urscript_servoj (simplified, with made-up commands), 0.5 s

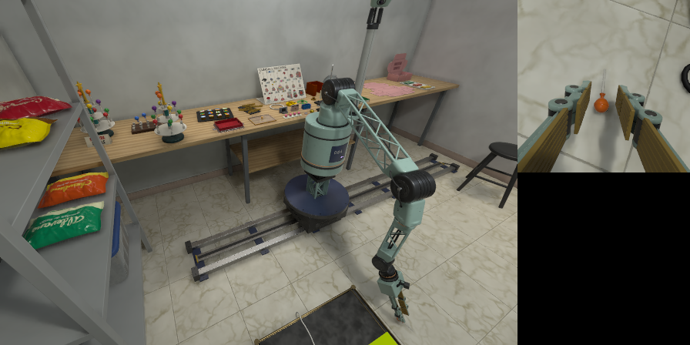R joints 8 106 76 157 36 -1, 858 -39 72, 55 16 -82, 28 -96 0, 40. Torso joints 10. Base. Camera 1023 -957 1419, -74 34 -59, 43 91 -2
servoj([0.1419, 1.8415, 1.3199, 2.7318, 0.6227, -0.0153])
rq_move(196)
set_torso([0.010])
set_base([0.000, 0.000, 0.0000])

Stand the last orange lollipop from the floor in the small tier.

servoj([0.1480, 1.9054, 1.2250, 2.6899, 0.5948, 0.0069])
rq_move(202)
